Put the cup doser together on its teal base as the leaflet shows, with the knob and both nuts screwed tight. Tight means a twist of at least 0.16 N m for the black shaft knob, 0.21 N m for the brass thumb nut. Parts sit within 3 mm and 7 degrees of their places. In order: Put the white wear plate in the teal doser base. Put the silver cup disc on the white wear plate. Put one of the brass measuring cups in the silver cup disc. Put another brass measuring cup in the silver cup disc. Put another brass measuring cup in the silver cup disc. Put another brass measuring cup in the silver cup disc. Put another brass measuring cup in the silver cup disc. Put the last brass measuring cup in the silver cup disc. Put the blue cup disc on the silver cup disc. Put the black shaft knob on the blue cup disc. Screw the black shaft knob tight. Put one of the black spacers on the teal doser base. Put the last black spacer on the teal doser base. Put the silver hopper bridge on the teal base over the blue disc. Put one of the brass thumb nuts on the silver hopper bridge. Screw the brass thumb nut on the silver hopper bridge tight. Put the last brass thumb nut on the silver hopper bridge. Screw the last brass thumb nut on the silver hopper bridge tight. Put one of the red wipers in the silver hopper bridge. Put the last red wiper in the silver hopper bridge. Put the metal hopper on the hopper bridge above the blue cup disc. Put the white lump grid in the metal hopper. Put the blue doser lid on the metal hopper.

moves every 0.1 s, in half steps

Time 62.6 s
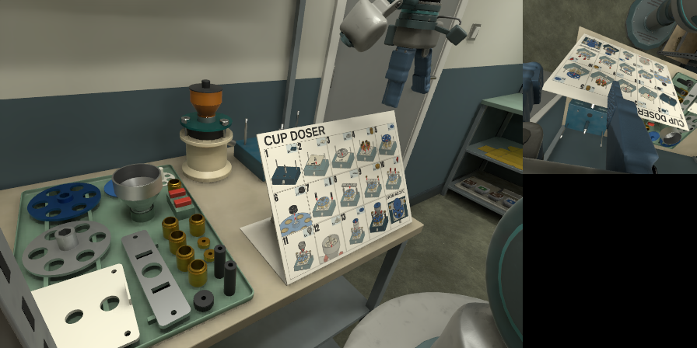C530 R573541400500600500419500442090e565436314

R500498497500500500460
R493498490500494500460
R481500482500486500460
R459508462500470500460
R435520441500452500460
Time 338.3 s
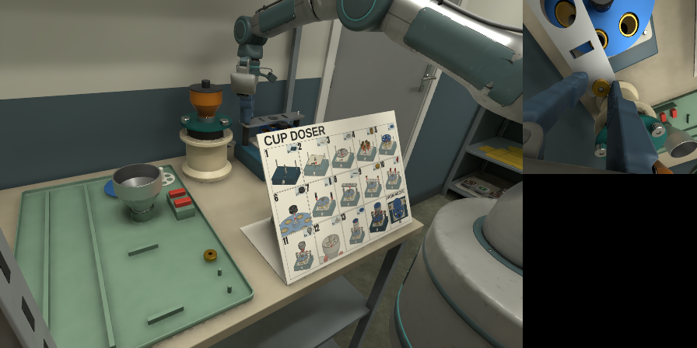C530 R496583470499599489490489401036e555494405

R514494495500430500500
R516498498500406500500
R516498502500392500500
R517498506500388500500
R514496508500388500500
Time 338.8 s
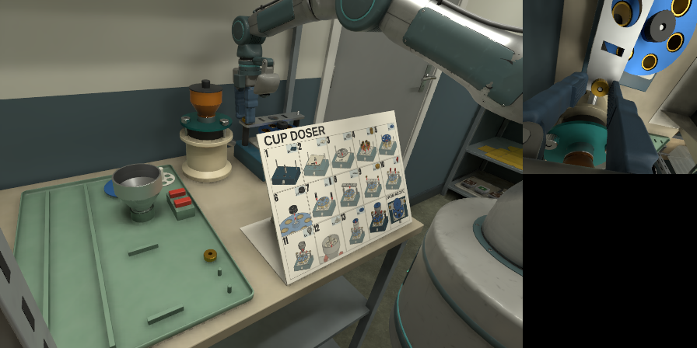C530 R500583471507599492567489427036e554495405

R512496511500388500500
R508496514502388499500
R506498513502388499500
R501498512502398502500
R498498508500416500500
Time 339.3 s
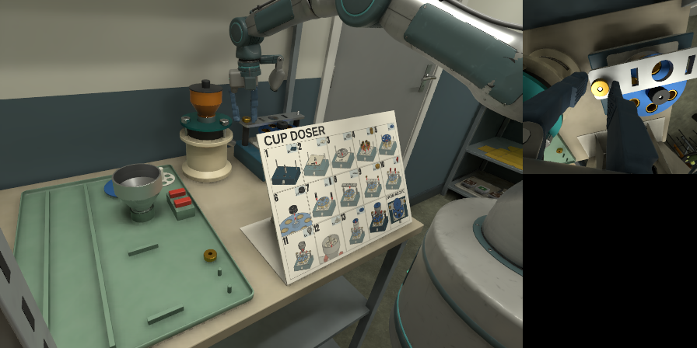C530 R501583474510599502598489518036e554492403

R497498506500444500464
R499500502502474501500
hold
R502496496
hold
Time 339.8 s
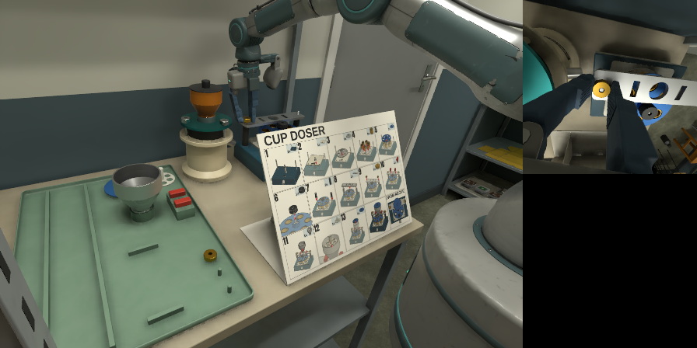C530 R500583475510599505590489542026e553491402

R504496497
R504496495500516500500
R505496494500542500500
R505496489499570502500
R504496487499594502500
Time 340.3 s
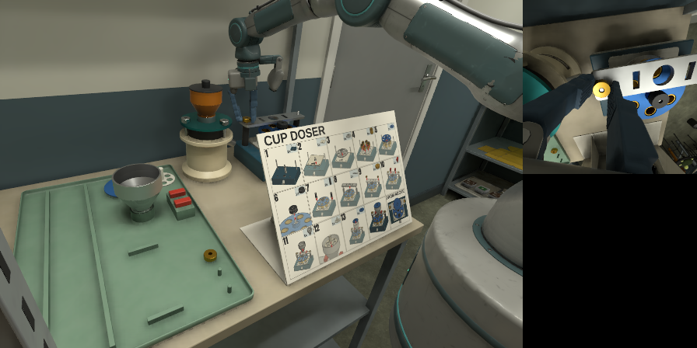C530 R500583474510599500599490496026e553493403

R502496484500606500500
R499496484500610500500
R496496484498612500500
R494496487498612501500
R492496489500612500500
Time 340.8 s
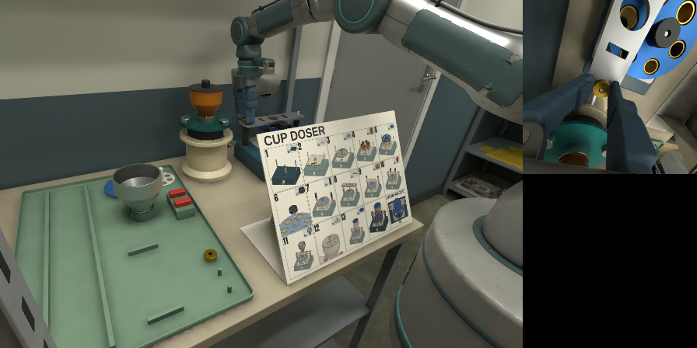C530 R498583471505599491548489413026e554496405

R491496489500612500500
R490496492500602500500
R491496495500584500500
R494496497500556500500
R500496496500526502500
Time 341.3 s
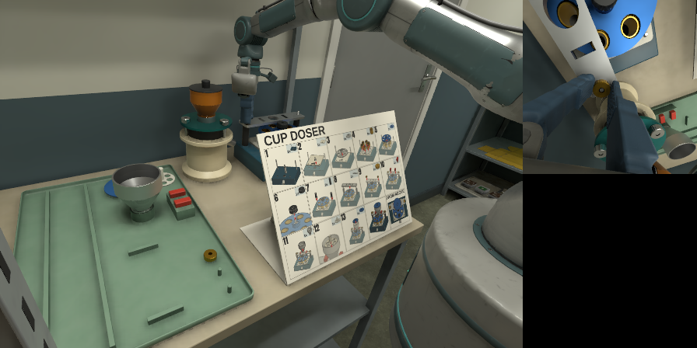C530 R496584470499599489487489401026e555494405

hold
hold
R503496495500500500515
R503496495500500500510
hold
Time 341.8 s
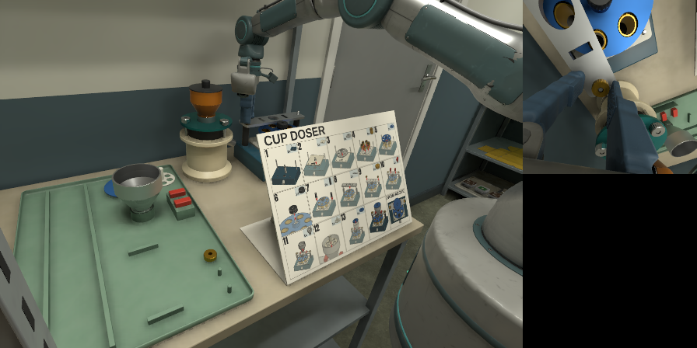C530 R496583470498599489486489402041e555493405

R502498500
hold
hold
R504498497500496500500
R507496495500472500500
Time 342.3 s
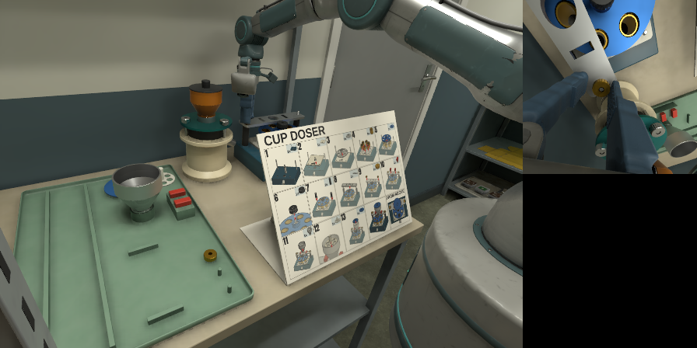C530 R496583470499599489490489401036e555494405

R511496493500444500500
R516496495500416500500
R516496501500398500500
R515498506500390500500
R515498507500388500500
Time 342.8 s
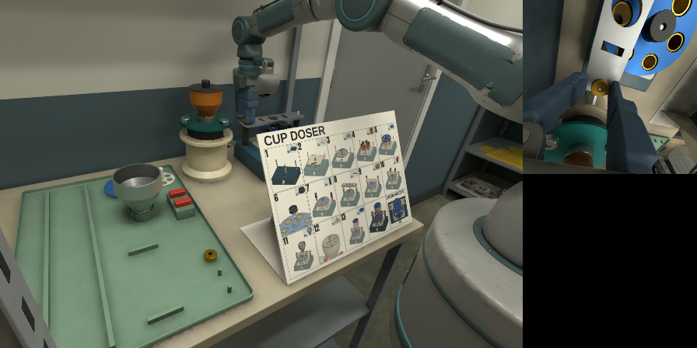C530 R500583471507599492567489427036e554495405

R513496510501388498500
R511496512501388499500
R506498515500388500500
R502498514500392500500
R499498510502408500500
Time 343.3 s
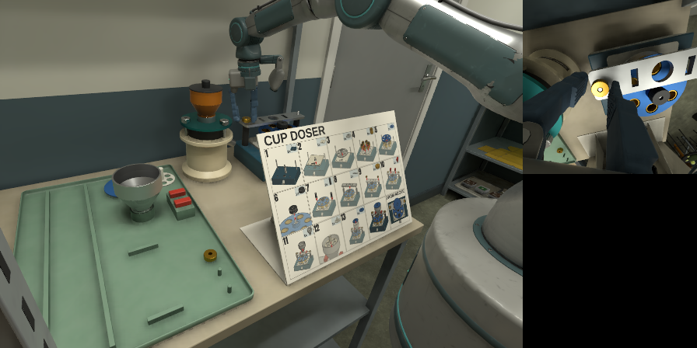C530 R501583474511599502598489518036e553493403

R497498506502428500464
R500496502500460500500
R500496500499486502500
hold
R503496499502506501500
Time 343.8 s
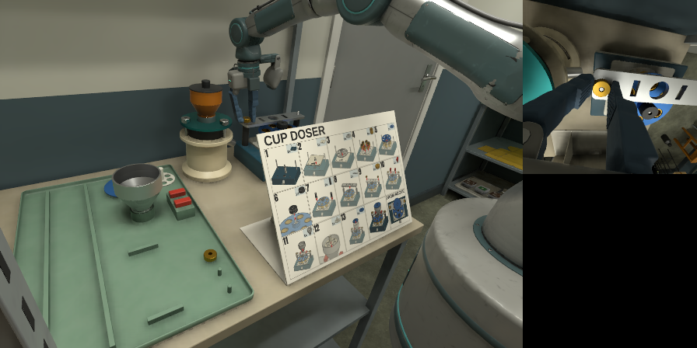C530 R500583475510599504590489542026e553492403

R504496495502528501500
R503496493500556500500
R504498489500584500500
R503498486500602500500
R501498484500594500500
